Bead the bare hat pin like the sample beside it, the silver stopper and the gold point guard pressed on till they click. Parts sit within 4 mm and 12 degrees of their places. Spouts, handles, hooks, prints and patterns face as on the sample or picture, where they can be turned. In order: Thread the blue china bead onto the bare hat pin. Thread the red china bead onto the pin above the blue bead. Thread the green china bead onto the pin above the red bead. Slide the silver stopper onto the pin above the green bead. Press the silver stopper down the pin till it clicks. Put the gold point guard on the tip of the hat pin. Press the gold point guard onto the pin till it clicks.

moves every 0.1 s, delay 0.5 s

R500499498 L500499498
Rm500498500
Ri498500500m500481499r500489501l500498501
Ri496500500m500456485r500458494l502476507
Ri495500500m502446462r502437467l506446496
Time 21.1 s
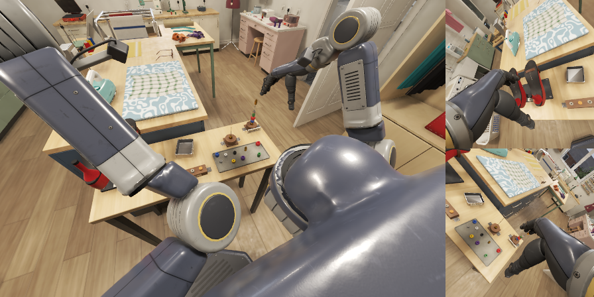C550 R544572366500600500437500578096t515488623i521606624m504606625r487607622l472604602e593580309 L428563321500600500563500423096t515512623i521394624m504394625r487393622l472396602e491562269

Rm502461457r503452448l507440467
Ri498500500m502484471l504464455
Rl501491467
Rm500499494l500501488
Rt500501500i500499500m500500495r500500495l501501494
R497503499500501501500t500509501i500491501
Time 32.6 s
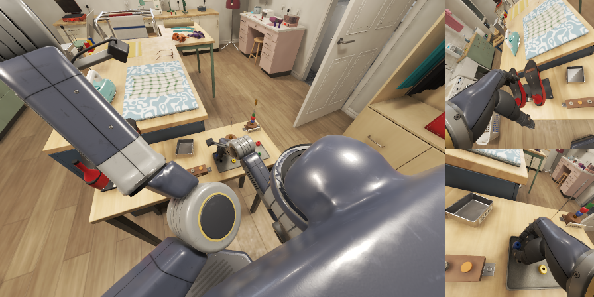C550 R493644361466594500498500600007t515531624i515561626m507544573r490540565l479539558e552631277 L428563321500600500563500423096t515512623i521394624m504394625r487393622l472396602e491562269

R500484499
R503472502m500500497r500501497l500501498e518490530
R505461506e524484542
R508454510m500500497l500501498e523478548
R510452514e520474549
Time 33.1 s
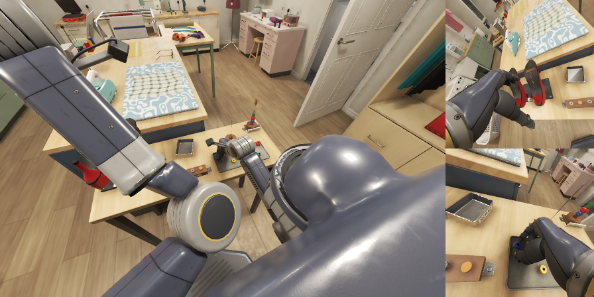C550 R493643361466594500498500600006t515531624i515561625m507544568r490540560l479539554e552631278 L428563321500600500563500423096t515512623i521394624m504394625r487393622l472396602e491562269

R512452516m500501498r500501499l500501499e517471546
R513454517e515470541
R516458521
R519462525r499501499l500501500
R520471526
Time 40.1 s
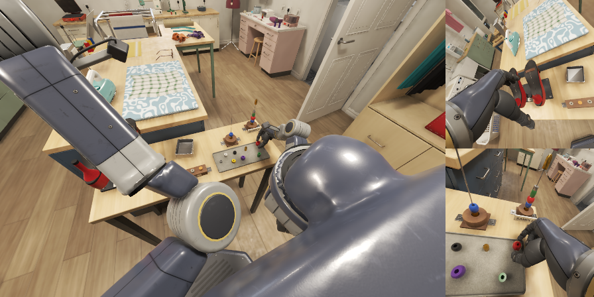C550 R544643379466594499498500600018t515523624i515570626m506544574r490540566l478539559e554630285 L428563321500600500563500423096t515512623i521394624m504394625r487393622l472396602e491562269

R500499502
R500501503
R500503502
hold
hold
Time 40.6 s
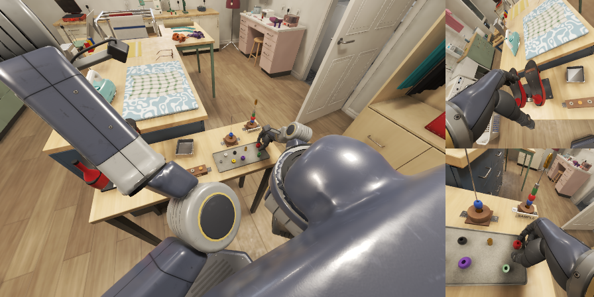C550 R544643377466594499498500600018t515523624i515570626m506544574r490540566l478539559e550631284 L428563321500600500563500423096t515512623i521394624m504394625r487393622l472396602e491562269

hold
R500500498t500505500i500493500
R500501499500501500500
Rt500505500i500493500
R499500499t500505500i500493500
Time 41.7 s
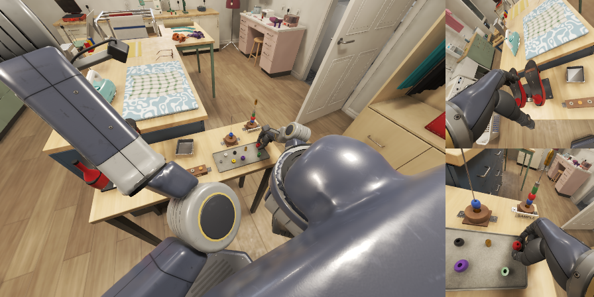C550 R544644378466594500498500600010t515528625i515563627m506544574r490540566l478539559e550631284 L428563321500600500563500423096t515512623i521394624m504394625r487393622l472396602e491562269

R500498499m500500497r500500497l500500498
R500492499m500500497r500500497l500501498
R499483499t500507499i501494499m500500497r500501498
R496471500
R493461501
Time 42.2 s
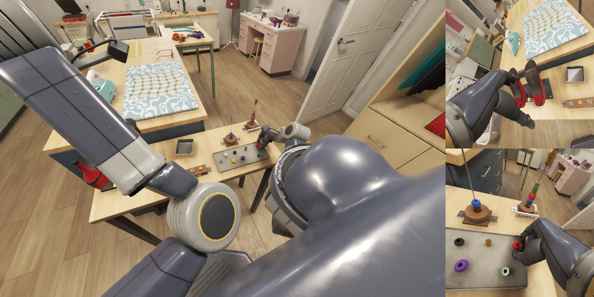C550 R544645378466594499498500600010t515528624i515562625m507544570r490540562l479540555e550631284 L428563321500600500563500423096t515512623i521394624m504394625r487393622l472396602e491562269

R488455503m500500499r500501499l500500499
R483453504500500501500
R480452505e518482531
R478453506e517479533
R474457507
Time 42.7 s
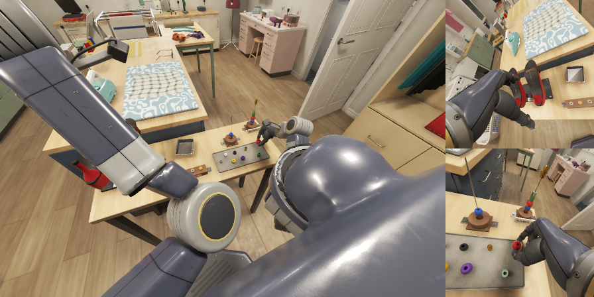C550 R543633378466594499498500600010t515528624i516563626m507544566r490541559l479541553e554629289 L428563321500600500563500423096t515512623i521394624m504394625r487393622l472396602e491562269

R471462509
R470471509501499500500
R470480509
R473488508
R478493506
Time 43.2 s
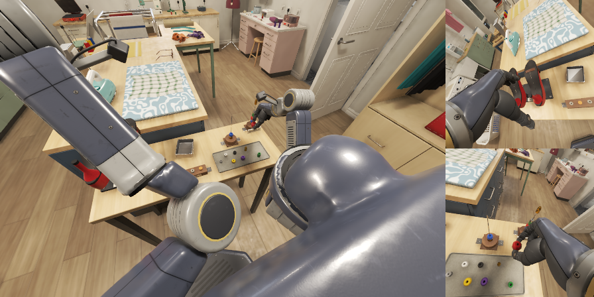C550 R531609382466594499499500600010t515528624i516563626m507544566r490542558l478541553e562619306 L428563321500600500563500423096t515512623i521394624m504394625r487393622l472396602e491562269

R484497504
R490498502
R495498500
hold
hold
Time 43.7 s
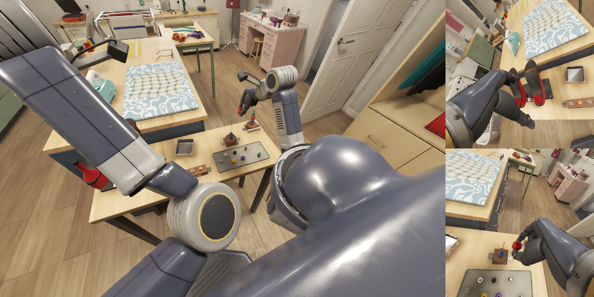C550 R516599387466594499498500600010t515528624i516563626m507544566r490542558l478541553e560611318 L428563321500600500563500423096t515512623i521394624m504394625r487393622l472396602e491562268

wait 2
R496501499
R491503498
R491505498
R493505498500501500500
R496506499
R498507499e502502496
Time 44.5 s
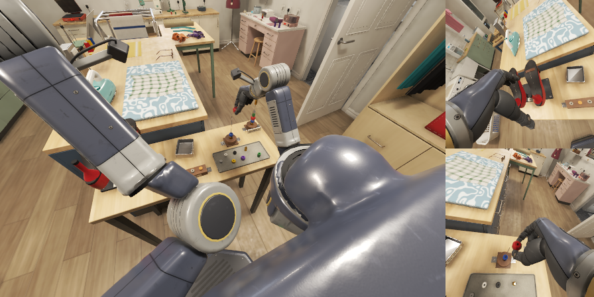C550 R514599388466594500498499600010t515528624i516563626m507544566r490542558l478541553e558611319 L428563321500600500563500423096t515512623i521394624m504394625r487393622l472396602e491562269

R500507499
R501508498
R500511498
R500515499
R500522499
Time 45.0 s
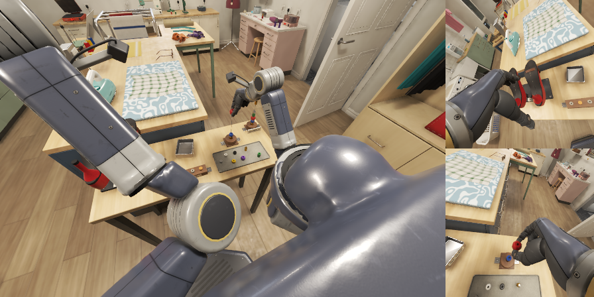C550 R510603388466594500498500600010t515528624i516563626m507544566r490542558l478541553e557612318 L428563321500600500563500423096t515512623i521394624m504394625r487393622l472396602e491562268

R500530498
R500534498
R499534499
R500530499500500500500
R500524498
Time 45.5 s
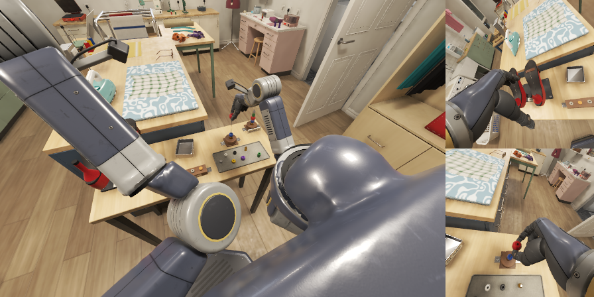C550 R510609388466594500499500600010t515528624i516563626m507544566r490542558l478541553e556617313 L428563321500600500563500423096t515512623i521394624m504394625r487393622l472396602e491562269

R500516498
R500509499
R500504499
hold
hold
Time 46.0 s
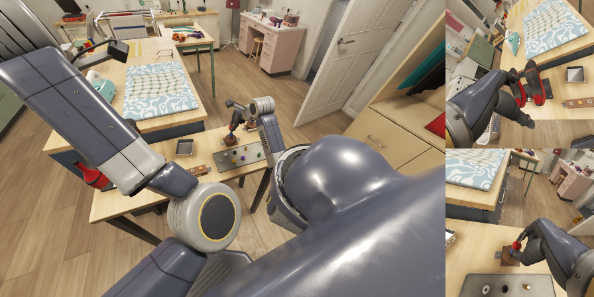C550 R510627388465594499498500600010t515528624i516563626m507544566r490542558l478541553e552625302 L428563321500600500563500423096t515512623i521394624m504394625r487393622l472396602e491562269

R500499499t501505499i500495499
R501499499t500502500i500498500
Rt500499500i500501500
R502499499t500498500i500502500
R507499499t500497500i500503500
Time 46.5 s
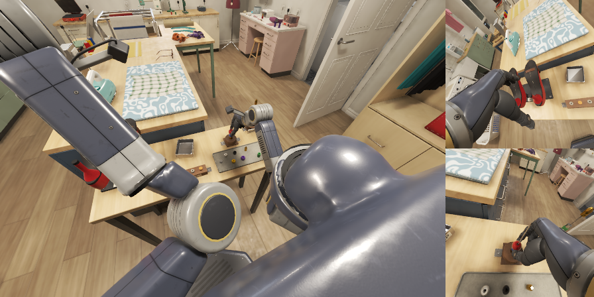C550 R510631388465594500498500600010t515528624i516563626m507544566r490542558l478541553e551626301 L428563321500600500563500423096t515512623i521394624m504394625r487393622l472396602e491562269

R514500498t500496500i500504500e507500497
R525500494500501500500i500506500m500500502r500499503l500500502
R534501488500503500500m500501504r500499505
R536503477500506500500m500500506l500499505
R535505468500508500500i500500499m500500505r500500504
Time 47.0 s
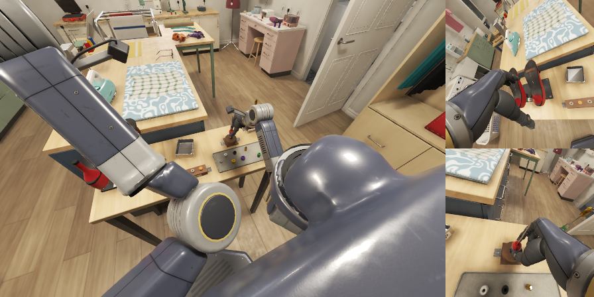C550 R512631388465594500498500600014t515526625i515566626m507544566r490542558l478541553e552626300 L428563321500600500563500423096t515512623i521394624m504394625r487393622l472396602e491562269

R534506464500509500500m499499504l501499504
R533506464500510500500m499500502r500500502l500500502
R531506466499509500500m500500502l500500501
R527505470499508499500
R520504478500506499500
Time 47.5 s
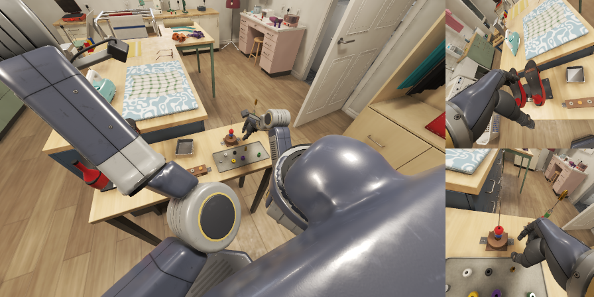C550 R530633378465594503508500600019t515523625i516570625m507544572r490541564l478539558e551630289 L428563321500600500563500423096t515512623i521394624m504394625r487393622l472396602e491562268

R513503486500504500500
R506501492
hold
R500499499
hold
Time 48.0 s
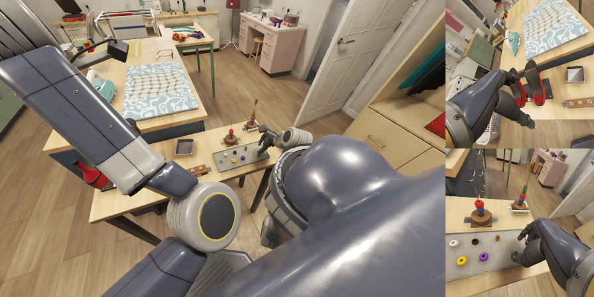C550 R544635364466594508522500597019t515523625i516570625m506544574r490541566l478539559e539634274 L428563321500600500563500423096t515512623i521394624m504394625r487393622l472396602e491562269

hold
R499503499t500505500i500497500
R498507500
R496512500500500499500i500497500
R494515500t500503499
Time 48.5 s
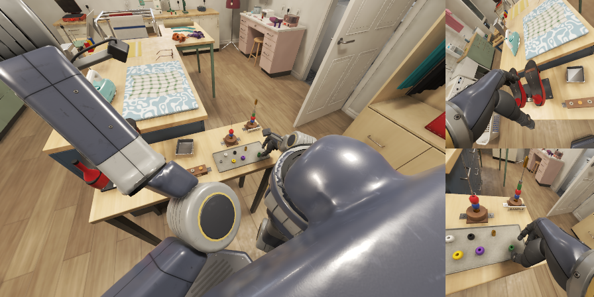C550 R545636362466594508524500597019t515523625i516570625m506544574r490541566l478539559e537634273 L428563321500600500563500423096t515512623i521394624m504394625r487393622l472396602e491562269

R495513500t500507498i500494499m500500498r500500499l501500499
R496509500t500501500i500499500m499500500r500500501l501500500
R498505499t500505499i500495499m500500499r500500499l500500499
Rt500498500i499500500m500500501r500500501l500500501
Rt500496501i499501501
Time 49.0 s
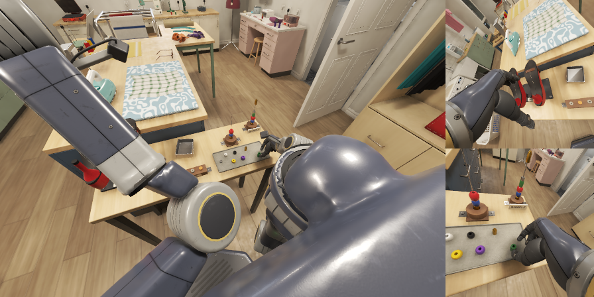C550 R544641363467594508524500597012t515528624i516567625m506544574r490541566l478539559e534634271 L428563321500600500563500423096t515512623i521394624m504394625r487393622l472396602e491562269

hold
Rt500502501i500498501
Rt500505500i501494500
R500500499t500506500i501493500
Rt500505500i501493500
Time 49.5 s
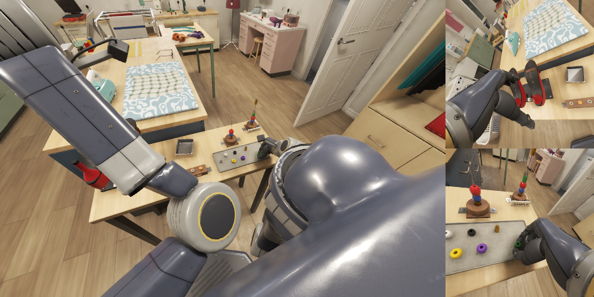C550 R543644363467594508524500597009t515530624i515564625m506544574r490540566l479539559e532634270 L428563321500600500563500423096t515512623i521394624m504394625r487393622l472396602e491562269

Rt500501499i500497499
Rt500506498i501493497m500500499r500500499l500500499
Rt501512496i502488495m500500497r500500497l500500497
Rt501515495i502486495l501500497
Rm500500497r500500497
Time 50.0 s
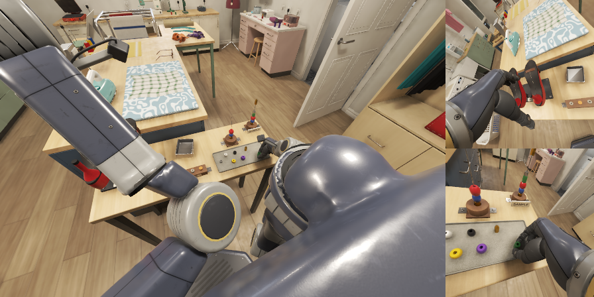C550 R543644363467594508524500597004t515533625i516560626m506544574r490540566l479539560e532634270 L428563321500600500563500423096t515512623i521394624m504394625r487393622l472396602e491562269

Rm500500497r500500497l501501498
Rm500500497l500500498
R500497499m500500497r500500497l500500498
R499491499m500500497l500500498
R499482499m500500497r499500497l500501498
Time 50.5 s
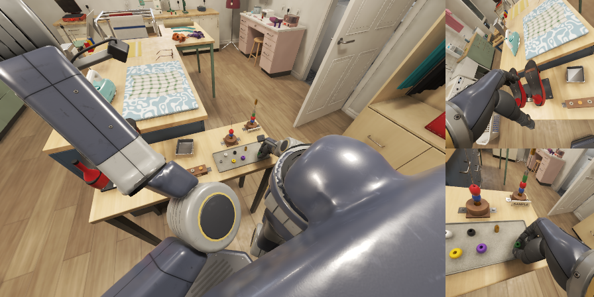C550 R543644363467594508524500597002t515534624i516558625m506544571r490540563l479539557e532634269 L428563321500600500563500423096t515512623i521394624m504394625r487393622l472396602e491562269

R496470502500499501500
R492459506500498501500m500500497r500501498l500501498
R487453511500495500500
R482451514500493500500
R479452516500492500500m500501499r499501499l500501499
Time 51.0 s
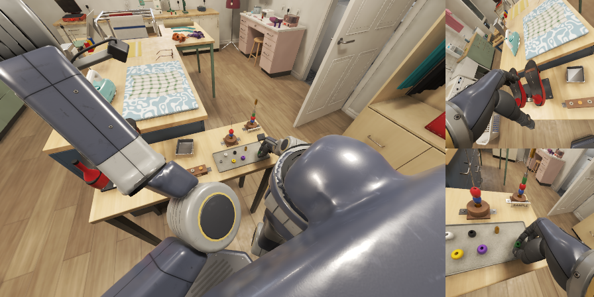C550 R543640363467594508524500597002t515534624i516559625m507544566r490540559l479540553e534634271 L428563321500600500563500423096t515512623i521394624m504394625r487393622l472396602e491562269

R478454517500492500500
R475458520501493501500
R471464523501493501500r500502499
R470473524500493501500
R471481523500494500500
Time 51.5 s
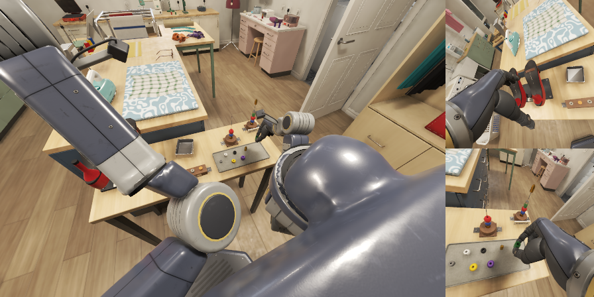C550 R535616370466594505514500599002t515534624i516559625m507545563r490541557l478541551e553628292 L428563321500600500563500423096t515512623i521394624m504394625r487393622l472396602e491562269

R475489520501496500500
R480494516501497500500
R486497510
R491498506
hold
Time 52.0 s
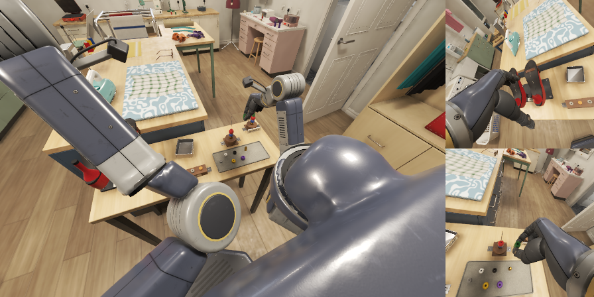C550 R520599382466594500501501600003t515534624i516559625m507545563r490543556l478542551e558614315 L428563321500600500563500423096t515512623i521394624m504394625r487393622l472396602e491562269

hold
hold
hold
hold
R496501499501499500500
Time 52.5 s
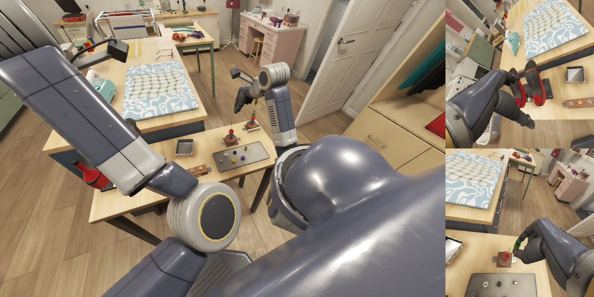C550 R513598388466594499499500600003t515534624i516559625m507545563r490543556l478542551e556611320 L428563321500600500563500423096t515512623i521394624m504394625r487393622l472396602e491562268

R492503499
R492505498
R494506498
R497507498
R499507499
R500507499
R501509498
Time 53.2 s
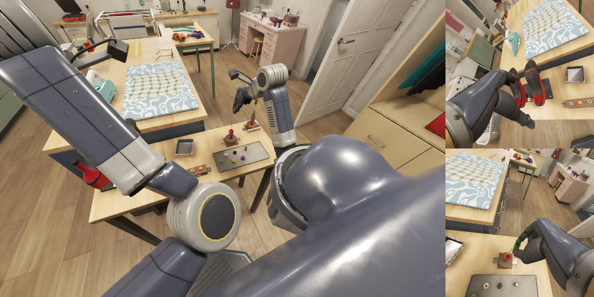C550 R511599388466594500498499600003t515534624i516559625m507545563r490543556l478542551e555612320 L428563321500600500563500423096t515512623i521394624m504394625r487393622l472396602e491562269

R501512498
R500517499
R499526499
R499533499
R500532499
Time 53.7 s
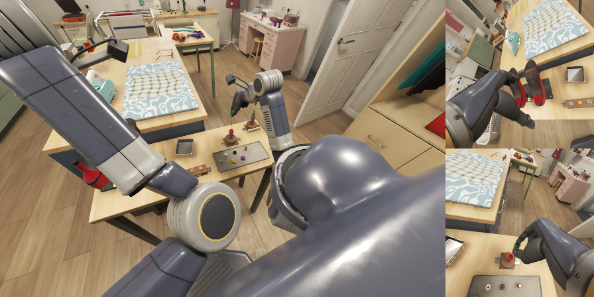C550 R510603388466594500498499600003t515534624i516559625m507545563r490543556l478542551e554615317 L428563321500600500563500423096t515512623i521394624m504394625r487393622l472396602e491562269

R500527499500500500500e498510483
R500519498
R500511498
hold
R500500499
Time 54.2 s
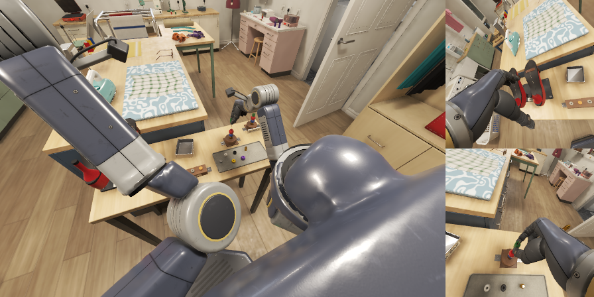C550 R510617388465594500498499600003t515534624i516559625m507545563r490543556l478542551e551622307 L428563321500600500563500423096t515512623i521394624m504394625r487393622l472396602e491562269

hold
hold
Rt500507498i501493498
R501499499t499500500i500499500
Rt500498500i500501500
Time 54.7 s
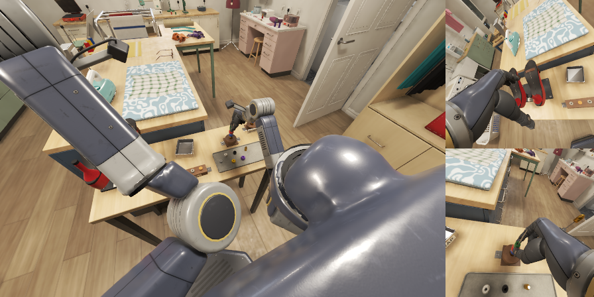C550 R510625388465594500498500600003t515534624i516559625m507545563r490543556l478542551e551624304 L428563321500600500563500423096t515512623i521394624m504394625r487393622l472396602e491562269

R503499498t500497500i500503500
R508499496t500497500i499504500
R513500493t500497500i499504500
R518504484i499504500m500498503r500498503l500499503
R519509475500500498500i500502500m500499503r500499503
R504513466500500496500t500499500m500499507r500498506l501498506
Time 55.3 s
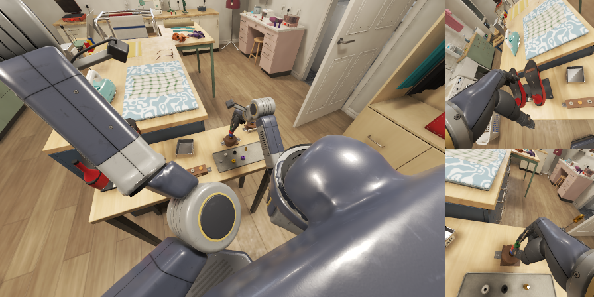C550 R511625388466594500498500600006t515531624i516561626m507545563r490543556l478542551e551624304 L428563321500600500563500423096t515512623i521394624m504394625r487393622l472396602e491562269

R485515460500500494500m500500505r500499504l500499503
R473513458500500493500l500500503
R468510460500500493500m500500502r500500502l500500502
R468509464500500493500m499500502r500500502
R471507468499500494500m499500502r500500502l501500501
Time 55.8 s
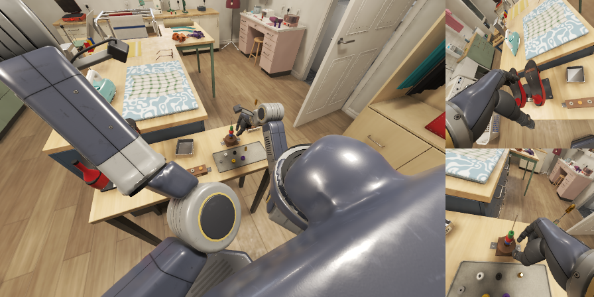C550 R518628380467594500498499600011t515529624i515566626m507544566r490542559l478541553e548629293 L428563321500600500563500423096t515512623i521394624m504394625r487393622l472396602e491562268

R478505476499500496500m500500502r500500502l501500501
R486503484500500497500m500500502
R493501492m500500502r500499501
R498500497r500499501l500499501
hold
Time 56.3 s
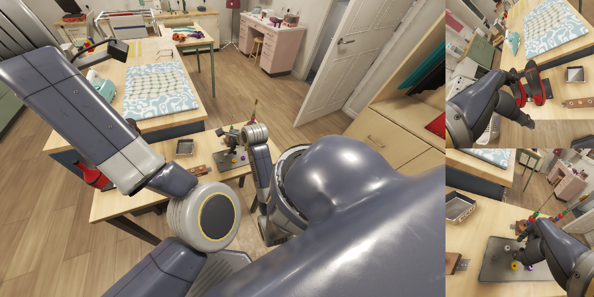C550 R504634360479598500498499600011t515528624i515566626m506543571r490541564l478540558e538634276 L428563321500600500563500423096t515512623i521394624m504394625r487393622l472396602e491562269

hold
hold
R499503499
R499508499
R498513499
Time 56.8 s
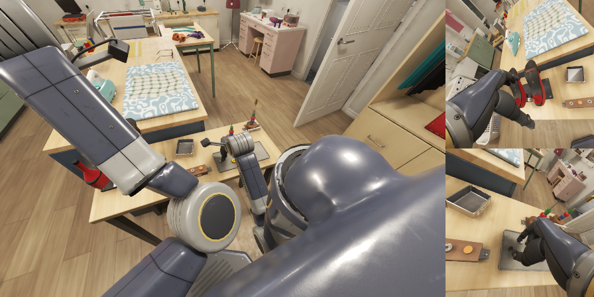C550 R499636354483599500498500600011t515528624i515566626m506543574r490540566l479539559e536634274 L428563321500600500563500423096t515512623i521394624m504394625r487393622l472396602e491562269

R498516499500499500500
R498514498
R498510498
hold
hold
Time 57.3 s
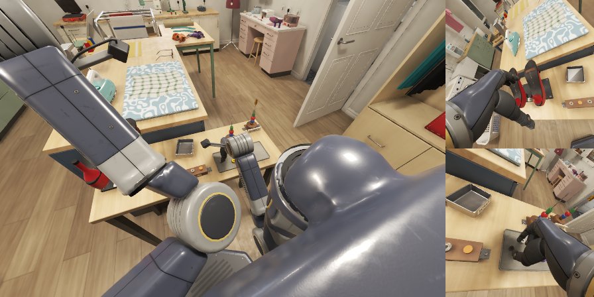C550 R498638354483598500498500600011t515528624i515566626m506543574r490540566l478539560e535634270 L428563321500600500563500423096t515512623i521394624m504394625r487393622l472396602e491562269

R500499499
hold
Rt500503500i500494499
R500500499t500504500
R500500499501501500500t500504500i501494500
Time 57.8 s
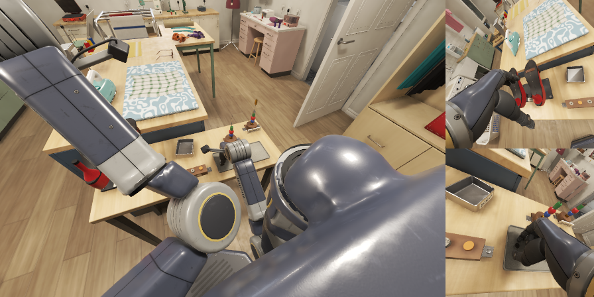C550 R498644354483598499497500600011t515528624i515566626m506543574r490540566l478539560e533634266 L428563321500600500563500423096t515512623i521394624m504394625r487393622l472396602e491562269

R500500499t500504500i501496500
Rt500503500i501496500
Rt500504500i500495500
Rt500502499i500497499
Rt501506498i501494497m500500497r500500497l501501498
hold
Rt501508498i501493498m500500497r500500497l501500497
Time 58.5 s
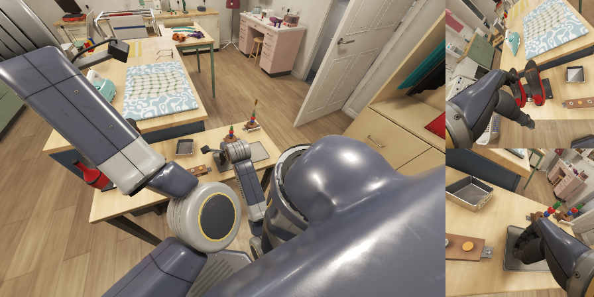C550 R498644354483598500498499600003t515533624i516558626m506543574r490540566l478539560e533634265 L428563321500600500563500423096t515512623i521394624m504394625r487393622l472396602e491562269

Rm500500497r500500497l500500498
R500498499m500500497r500500497l500500498
R500492499m500500497r500500497l500500498
R500483500
R502470504m500500497r500501498l500501498
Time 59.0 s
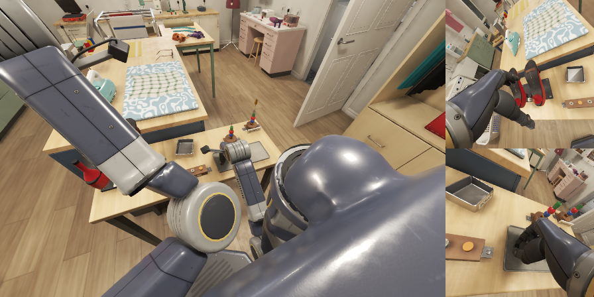C550 R498644354483598500498499600001t515534624i516557625m506543571r490540563l479540557e533634265 L428563321500600500563500423096t515512623i521394624m504394625r487393622l472396602e491562269

R504459508e525496554
R506454513e529488566
R509453518m500501498r500501499l500501499
R509452521
R510453523
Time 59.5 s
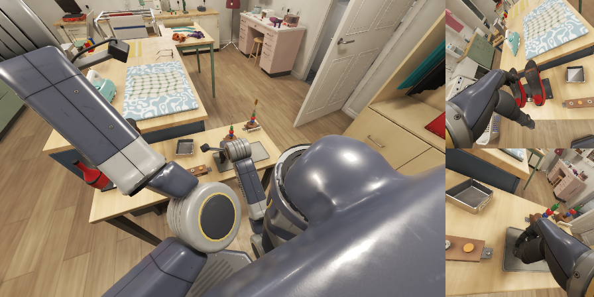C550 R498640355483598500498499600001t515534624i516557625m506544568r490540560l479540554e536634273 L428563321500600500563500423096t515512623i521394624m504394625r487393622l472396602e491562269

R512458528
R514464532500500501500r499501499
R514473533
R514481531500500500500e509479522
R512489527
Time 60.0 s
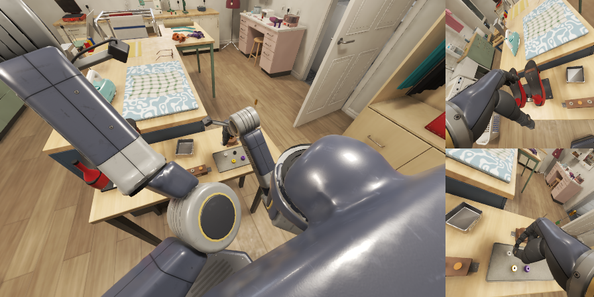C550 R502615364483598500498499600002t515534624i516557625m506545564r490541558l478541553e547623307 L428563321500600500563500423096t515512623i521394624m504394625r487393622l472396602e491562269

R510494522
R507497515
R504498509
R502499504
hold
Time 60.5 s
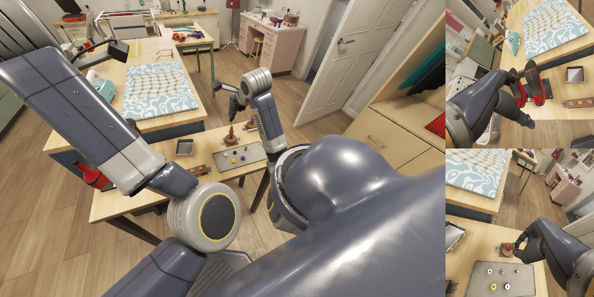C550 R509600382482598499498500600002t515534624i516557625m506545564r490542557l478541552e552611323 L428563321500600500563500423096t515512623i521394624m504394625r487393622l472396602e491562269

hold
R500499498
hold
hold
R497500498
